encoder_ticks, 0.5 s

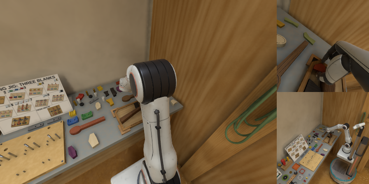R joints 9 16 116 -74 65 100, 542 -241 26, 0 -12 -99, 0 -99 12, 27, tips 21 33 176, 21 98 179, 9 64 89, -14 61 79, -31 60 72. Torso joints 469. Base. Camera 15 115 672, 66 -36 -66, -48 -88 0
2155,2234,3368,1204,2788,3185,27,21,33,176,21,98,179,9,64,89,-14,61,79,-31,60,72,469,0,0,2048

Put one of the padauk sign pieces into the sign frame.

2163,2237,3365,1202,2782,3183,30,21,30,176,21,99,179,9,63,89,-14,61,79,-31,59,72,469,0,0,2048
